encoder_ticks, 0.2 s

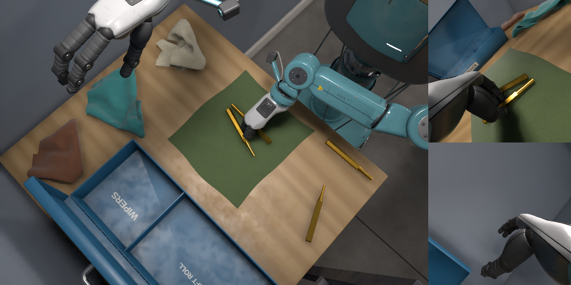R joints 121 26 -92 61 -129 46 -128, 761 -201 1338, 67 0 -74, 74 -1 67, 80, tips 15 -1 124, 21 94 125, 4 95 125. L joints 70 0 -85 81 27 -82 80, 508 -81 867, -1 0 -100, -100 5 1, 14, tips 15 -32 124, 21 -61 125, 4 -62 125. Torso joints 312. Base. Camera 821 64 1773, -21 -20 -96, -70 72 1
3420,2346,998,2737,575,2570,596,80,15,-1,124,21,94,125,4,95,125,2846,2045,1076,2967,2359,1114,2953,14,15,-32,124,21,-61,125,4,-62,125,312,0,0,2048

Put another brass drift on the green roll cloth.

3420,2347,998,2737,574,2570,597,81,15,-1,124,21,94,125,4,95,125,2853,2045,1076,2974,2366,1107,2955,13,15,-32,124,21,-62,125,4,-61,125,312,0,0,2048
